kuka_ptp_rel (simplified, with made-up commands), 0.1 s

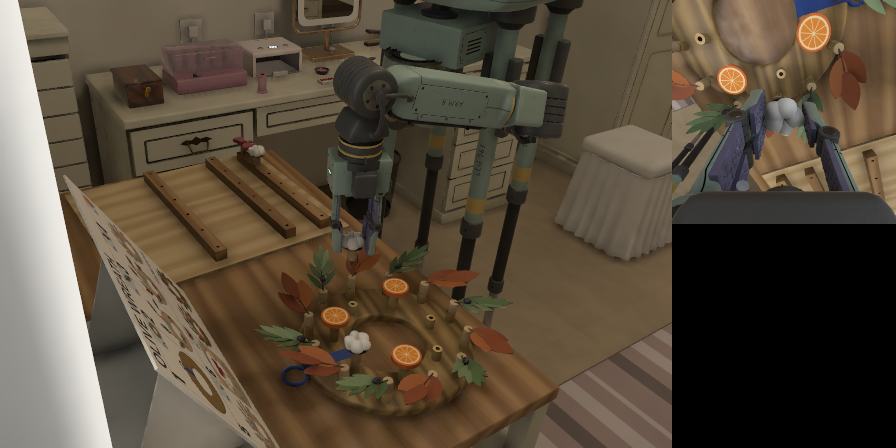R joints -77 106 76 96 72 102 104, 669 225 155, -1 -1 -100, 80 -60 0, 36. Torso joints 590. Base. Camera 1293 722 672, -65 -55 -52, -67 74 5

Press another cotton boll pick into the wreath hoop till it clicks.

PTP_REL {A1 -0.01, A2 -0.06, A3 0.09, A4 -0.20, A5 0.11, A6 -0.01, A7 0.25}
GRIP(1.3)
